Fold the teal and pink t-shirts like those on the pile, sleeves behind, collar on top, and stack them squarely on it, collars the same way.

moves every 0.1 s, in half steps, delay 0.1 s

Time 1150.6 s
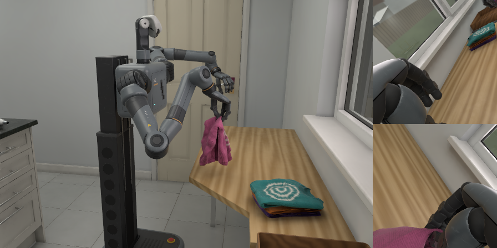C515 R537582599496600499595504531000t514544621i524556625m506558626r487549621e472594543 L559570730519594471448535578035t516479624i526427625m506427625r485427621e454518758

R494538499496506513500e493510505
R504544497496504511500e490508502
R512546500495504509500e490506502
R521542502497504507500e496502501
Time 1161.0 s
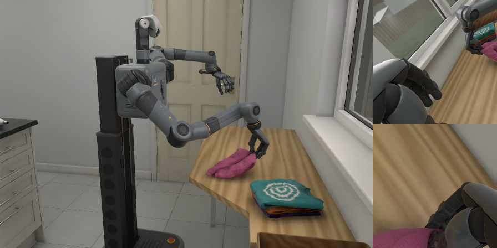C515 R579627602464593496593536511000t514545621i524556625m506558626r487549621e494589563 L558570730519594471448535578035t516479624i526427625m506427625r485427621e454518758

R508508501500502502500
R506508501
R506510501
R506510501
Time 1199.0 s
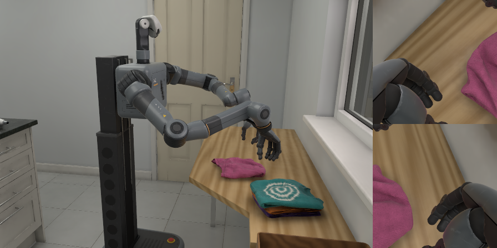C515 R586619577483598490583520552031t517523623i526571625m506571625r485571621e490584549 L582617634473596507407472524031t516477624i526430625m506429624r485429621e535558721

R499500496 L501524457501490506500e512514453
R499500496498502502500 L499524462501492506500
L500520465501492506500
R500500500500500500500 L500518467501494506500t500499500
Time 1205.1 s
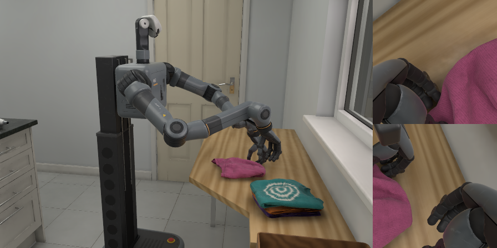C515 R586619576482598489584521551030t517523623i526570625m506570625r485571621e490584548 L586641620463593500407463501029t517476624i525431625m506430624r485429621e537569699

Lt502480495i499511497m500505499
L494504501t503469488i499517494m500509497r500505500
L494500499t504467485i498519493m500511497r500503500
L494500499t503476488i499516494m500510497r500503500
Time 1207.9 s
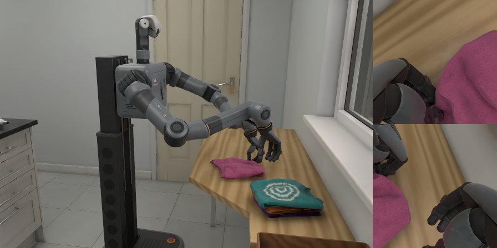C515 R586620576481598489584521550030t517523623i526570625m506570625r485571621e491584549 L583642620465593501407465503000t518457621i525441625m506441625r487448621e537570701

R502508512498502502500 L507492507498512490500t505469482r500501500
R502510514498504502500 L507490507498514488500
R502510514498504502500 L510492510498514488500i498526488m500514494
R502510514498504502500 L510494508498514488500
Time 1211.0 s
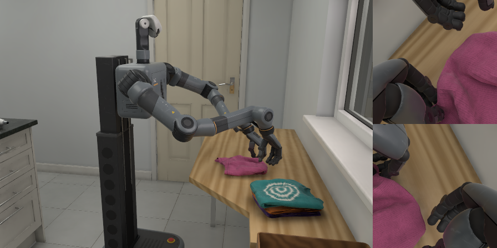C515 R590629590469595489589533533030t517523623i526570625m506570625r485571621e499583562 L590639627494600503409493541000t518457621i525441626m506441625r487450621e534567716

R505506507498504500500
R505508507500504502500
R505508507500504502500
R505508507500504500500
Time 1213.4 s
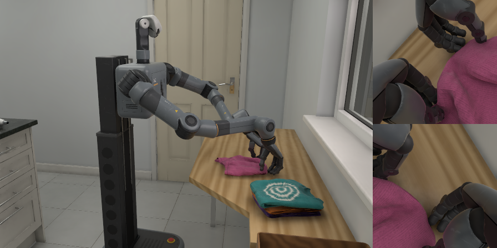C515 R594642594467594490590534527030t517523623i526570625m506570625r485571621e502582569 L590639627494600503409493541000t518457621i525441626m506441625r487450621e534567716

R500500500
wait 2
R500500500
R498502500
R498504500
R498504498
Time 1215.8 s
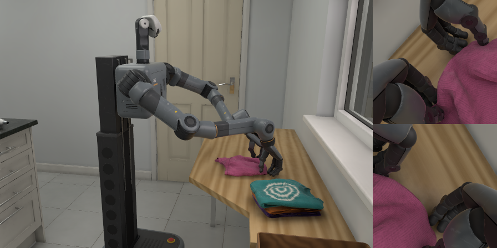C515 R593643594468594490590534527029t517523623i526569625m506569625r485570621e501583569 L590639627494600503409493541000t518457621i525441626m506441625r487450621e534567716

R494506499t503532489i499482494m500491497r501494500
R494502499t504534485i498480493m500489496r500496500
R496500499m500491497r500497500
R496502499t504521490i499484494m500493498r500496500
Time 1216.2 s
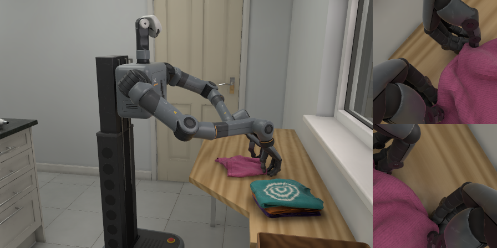C515 R592644593467594490590534527000t517544618i525560622m506561622r486563621e500584568 L590639627494600503409493541000t518457621i525441626m506441625r487450621e534567716

R494504499t504521489i499482493m500493498r500496500
R493506497t504522489m500492498r500496500
R493504497t504523488i498480492m500491497r500497500
R493504497i498479492m500490497r500497500
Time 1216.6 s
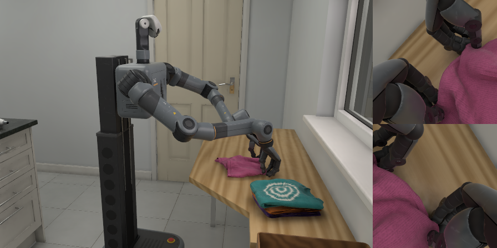C515 R591644593468594490590534527000t517545619i525560623m506560623r486558621e499585568 L590639627494600503409493541000t518457621i525441626m506441625r487450621e534567716

R493504497t504524487
R493506497i498478491m500490496r500498500
R493506497t504526486i498478491m500490496r500498500
R493506497m500489496
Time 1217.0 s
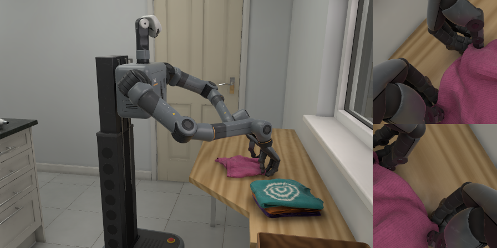C515 R590644593468594490590534527000t517544619i525560624m506559623r487556621e498586567 L590639627494600503409493541000t518457621i525441626m506441625r487450621e534567716

Ri498477491
Rt505527485i498477490r500498500
Rt505528484m500490495
Ri498476489m500489495r500498500
R498504498
hold
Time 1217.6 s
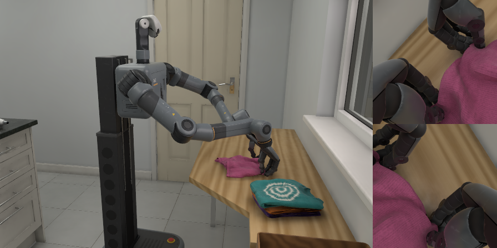C515 R590644593468594491590534527000t517544620i525559624m506556624r487553621e498586566 L590639627494600503409493541000t518457621i525441626m506441625r487450621e534567716

Rt505529484r500499500
R498506498
hold
Ri498475489r500499500
hold
Rt505529483m500493497
R498506498
Ri498474489
Rt505530483r500499500
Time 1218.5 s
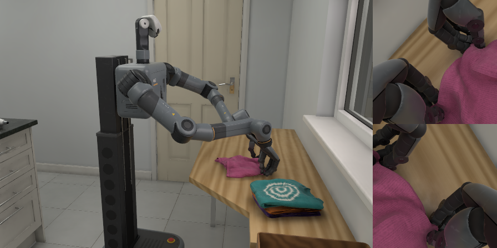C515 R590644593468594491590534527000t517545621i525559625m506552622r487551621e498586566 L590639627494600503409493541000t518457621i525441626m506441625r487450621e534567716

Ri498474488m500493496
Ri498474488m500493496
R497504496500500500500t505531482m500492496r500499500 L500500500500500502500
R497500496501500496500 L502498500503500504500
R497496496501500492500 L502496500503500506500
R497492496503500491500 L500496500503500506500
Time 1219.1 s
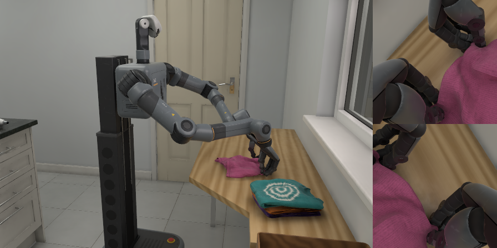C515 R590644593469595491591532527000t517545621i525559625m506551623r487550621e497587565 L590639628492600504409491541000t518457621i525441626m506441625r487450621e534567716

R497488496503498491500 L500494502503502506500
R499488496503498491500i498473487 L500494502503502506500
R500488498503500491500 L500494502503500506500
R500488498501500494500 L500494502
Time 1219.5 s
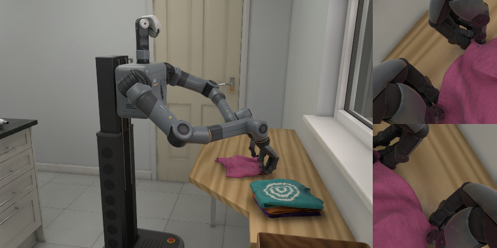C515 R589642592475597493592526528000t517545621i525559626m506551623r487549621e494589562 L590637628488599506410487542000t518457621i525441626m506441625r487450621e535566715

R498490498501500496500 L500492502501500504500e504490499
R498488498501500496500 L500492502e506486499
R500488498501498494500 L500492502502500502500
R500488498 L500492502
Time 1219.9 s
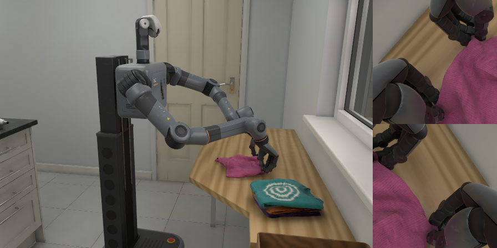C515 R589639592480598494594521528000t517545621i525559626m506551623r487549621e492590560 L590636628485599507410484541000t518457621i525441626m506441625r487450621e536563714

R500488498502500498500 L498492502500500502500
R500488498 L498492502
R498490498500500498500 L500492502
R498488498 L500492500
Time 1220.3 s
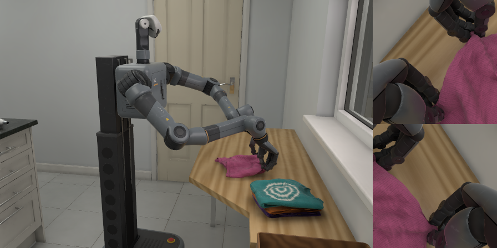C515 R589637591482598494594519529000t517545621i525559626m506551623r487549621e491591559 L590634628484598507411482541000t518457621i525441626m506441625r487450621e536562715

R500488498502500498500 L498490500
R500488498 L498490502
R500490500 L500490502
R500488500 L500490502
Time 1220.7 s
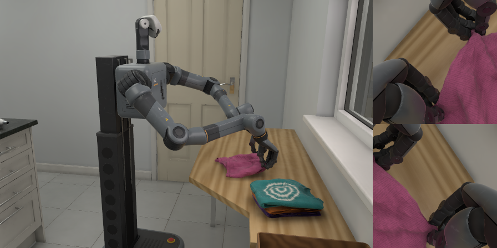C515 R589634591484599495594517529000t517545621i525559626m506551623r487549621e490591558 L590632629484598507411483541000t518457621i525441626m506441625r487450621e536561715

R500488498500500498500 L498490500
R498488498 L498490500
R498488498 L498488500
R500488498 L500488500
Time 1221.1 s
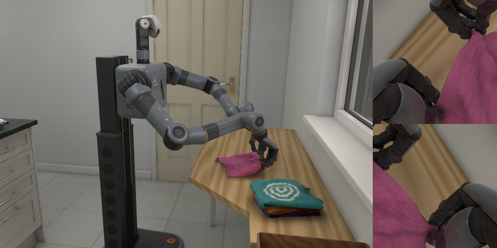C515 R589632591485599495594516529000t517545621i525559626m506551623r487549621e490591557 L590630629484598507411482541000t518457621i525441626m506441625r487450621e536560716

R500488498 L500488502
R500488500 L500488502500500498500
R498488500502500498500 L498488502
R498490498 L498488502
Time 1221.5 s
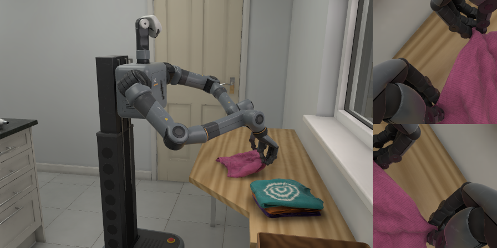C515 R589629591485599495594516529000t517545621i525559626m506551623r487549621e490590557 L590628629485599507410483541000t518457621i525441626m506441625r487450621e536559717

R498490498 L498488500
R500488500 L500488500
R500490500 L500488500
R500490498 L498490502500500498500
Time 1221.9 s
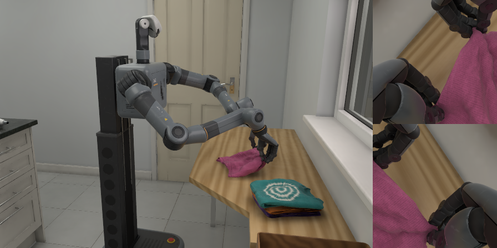C515 R589627590486599496594515529000t517545621i525559626m506551623r487549621e490590556 L589625629485599507410483541000t518457621i525441626m506441625r487450621e536558717

R498490498 L498490502
R498490500 L498488502
R498490500 L498488500
R500488498 L498490500500500498500
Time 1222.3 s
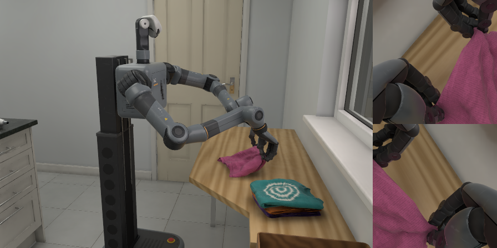C515 R589625590485599496594515529000t517545621i525559626m506551623r487549621e490590556 L589622629486599507410484541000t518457621i525441626m506441625r487450621e536557718

R500490498 L500488502
R498490500 L500488502
R498490500 L498488500
R500494498
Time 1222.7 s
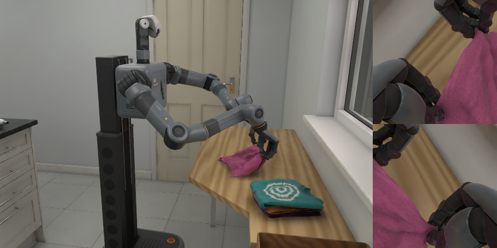C515 R589623590485599496594515529000t517545621i525559626m506551623r487549621e490589556 L589620630487599507410485541000t518457621i525441626m506441625r487450621e536556719

L500498500498500498500
hold
L500500502500500500500
hold
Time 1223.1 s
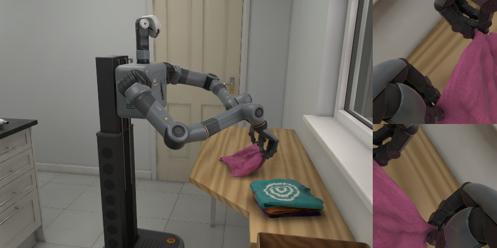C515 R589622590485599496594515529000t517545621i525559626m506551623r487549621e490589555 L589619629487599506410486541000t518457621i525441626m506441625r487450621e536556720

hold
hold
R498492500500500498500 L498492500
R496484501 L496484501
R496478499501500496500 L496478501498500498500
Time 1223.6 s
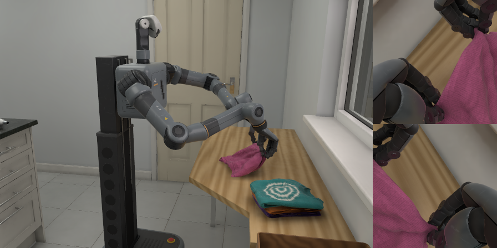C515 R588621590486599495595514529000t517545621i525559626m506551623r487549621e490589555 L589618630487599506410486541000t518457621i525441626m506441625r487450621e536556720

R494474499 L494476499497502496500
R494472499501500496500 L494472499499502496500
R494468501501500496500 L496468501499500496500
R494466501501500496500 L494466501497500496500e498480513
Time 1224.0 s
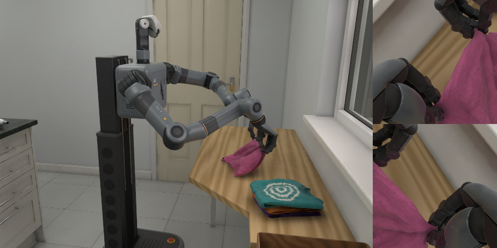C515 R587615590489599496595511529000t517545621i525559626m506551623r487549621e489589554 L588613629490599505410489542000t518457621i525441626m506441625r487450621e536554721

R494462501501498494500 L494464501497500496500
R494460499501498494500 L494460501497500494500
R494458499503500493500 L494458501497500494500
R496456499503500493500 L496458499497500494500
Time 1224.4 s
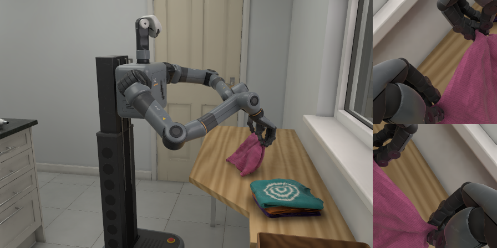C515 R586607590494600498595507530000t517545621i525559626m506552623r487549621e489588552 L587604630494600503409493542000t518457621i525441626m506441625r487450621e535550724

R496456499503500493500 L496458499497500494500
R496456499503500491500 L496458501497500492500
R496456499503500491500 L498458500497500492500
R496458499503500491500 L498456500497500492500
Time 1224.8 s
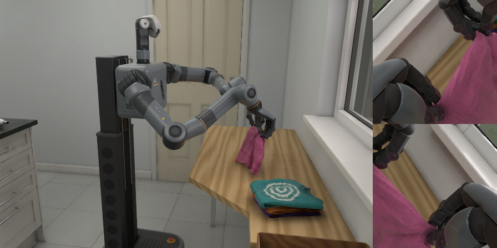C515 R586597590500600500595500530000t517545621i525559626m506552623r487549621e489587551 L586595629499600500409499542000t518457621i525441626m506441625r487450621e534548726

R496460499503500491500 L498458500497500492500
R498462498501500492500 L498462500497500492500e496480511
R498462498501500492500e503492491 L498462500497500492500
R498464498503500493500 L498466500497500492500
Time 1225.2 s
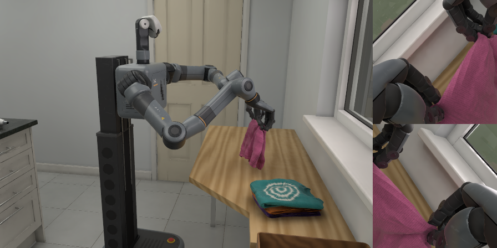C515 R585588590506600501595494530000t517545621i525559626m506552623r487549621e489587550 L586586629505600498409505542000t518456621i525441626m506441625r487450621e534544728

R498468498503500493500 L498468500497500492500
R496472501503500493500 L498472500497500494500
R498474500501500494500 L500474500497500496500
R500480498501500496500 L500480500497500496500
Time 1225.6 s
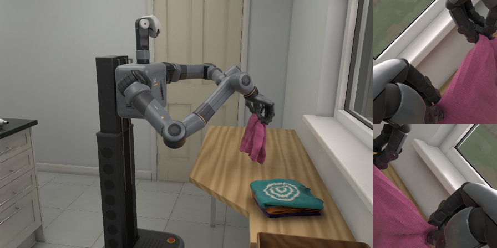C515 R585581590512599503595488530000t516545621i525559626m506552623r487549621e489585548 L586579629510599495410511541000t518456621i525441626m506441625r487450621e533541729

R500484498501500496500 L500484500497500496500
R498490500 L498490500
L498496500500500498500
hold
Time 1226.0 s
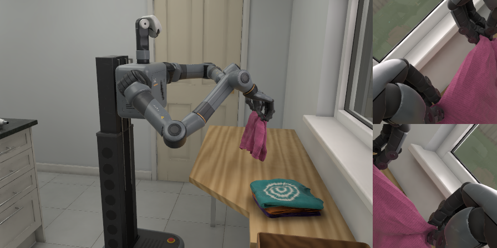C515 R585579590514599504594486530000t516545621i525559626m506552623r487549621e489585548 L586577629512599494410513541000t518456621i525441626m506441625r487450621e533540730

L500500500
hold
hold
hold
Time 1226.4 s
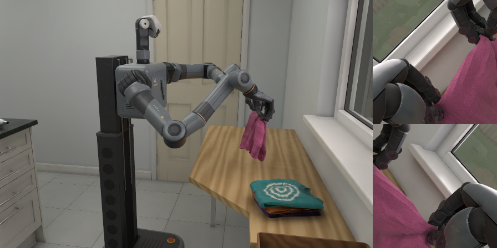C515 R585579590514599504594486530000t516545621i525559626m506552623r487549621e489585548 L586577629512599494410514541000t518456621i525441626m506441625r487450621e533541730

hold
hold
hold
hold
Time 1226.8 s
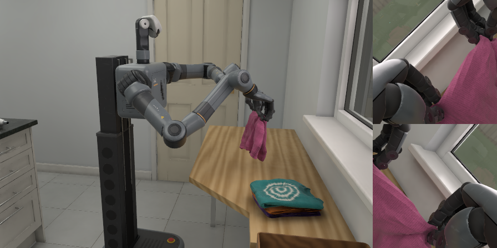C515 R585579590514599504594486530000t516545621i525559626m506552623r487549621e489585548 L586577629512599494410514541000t518456621i525441626m506441625r487450621e533541730

hold
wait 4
R502498500500498500500 L500498498
R504496497500496500500 L500496498500496500500
R506496497502494498500 L499496496500494498500
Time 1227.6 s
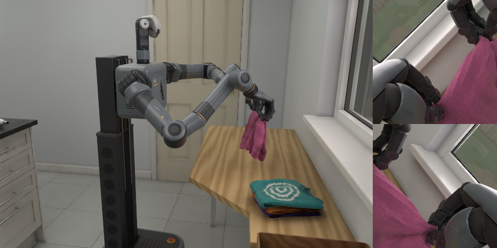C515 R585579590514599504594486531000t516545621i525559626m506552623r487549621e489585548 L586576629512599494410514541000t518456621i525441626m506441625r487450621e533541730

R508494497502494498500 L499496494500494498500
R508494497500492498500 L497494494500492498500
R510494496500492498500 L497492494500492498500
R509494494502492498500 L497494492500492498500
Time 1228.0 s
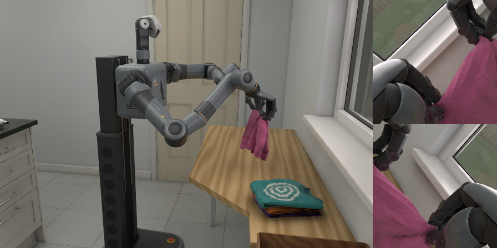C515 R587577589515599505592484536000t516545621i525559626m506552623r487549621e490584548 L585575628514599495408515535000t518456621i525441626m506441625r487450621e534541728

R509492494502490498500 L499494492500490498500
R511492494502488498500 L499492492500490498500
R511492496502488498500 L498492490499490496500
R511492496502488498500 L498492490499488496500
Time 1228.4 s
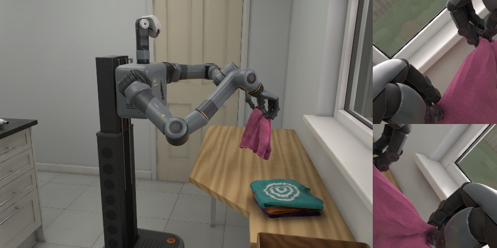C515 R590576588516598508589482543000t516545621i525559626m506552623r487549621e491582547 L585574626516599495406517529000t518456621i525441626m506441625r487450621e535541725

R513492494502488498500 L496492490500488498500
R513490494501488496500 L496492490500488498500
R513490496501488496500 L498492490499488496500
R513492494502488498500 L498492490499488496500
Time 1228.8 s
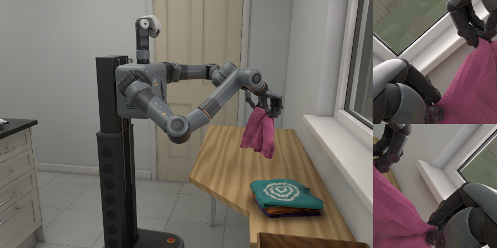C515 R593574587517598510584480550000t516545621i525559626m506552623r487549621e493580547 L585572624519598496404519520000t518456621i525441626m506441625r487450621e537541721

R513492494502488498500 L496490490499488496500
R513490496502488498500 L498490490499488496500
R511490496502488498500 L498492490502488498500
R511490494502488498500 L498492490502488498500
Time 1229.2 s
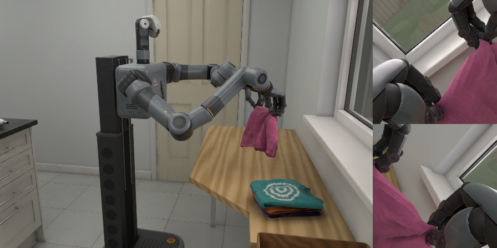C515 R596572586518598513579478558000t516545621i525559626m506552623r487549621e495577547 L585570622522598498403522510000t518456621i525441626m506441625r487450621e539541716

R513492494502488498500 L496492490500488498500
R511494494502490498500 L497492492500488498500
R510492496502490498500 L499494492500490498500
R510492496502490498500 L499494492501492496500
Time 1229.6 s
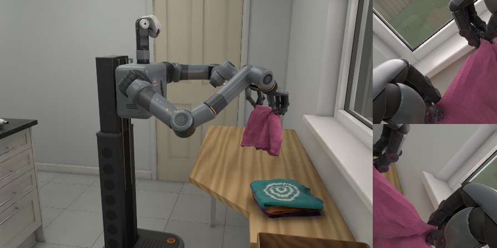C515 R598571585518597516573476564000t516546621i525559626m506552623r487549621e497574548 L584569620523597500403523502000t517456621i525441626m506441625r487450621e541541711

R510494496502492500500 L497494492501492496500
R508494497502492500500 L499494494500492498500
R508496497502494498500 L499494494500492500500
R506496497500494498500 L499496496500494498500
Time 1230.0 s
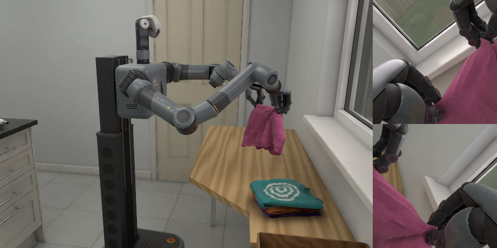C515 R600569584518597518569474568000t516546621i525559626m506552623r487549621e499571549 L584567618525597501403525496000t517456621i525441626m506441625r487450621e542541707

R506496497500496500500 L499496496500496498500
R502496498500498500500
R500498500
hold
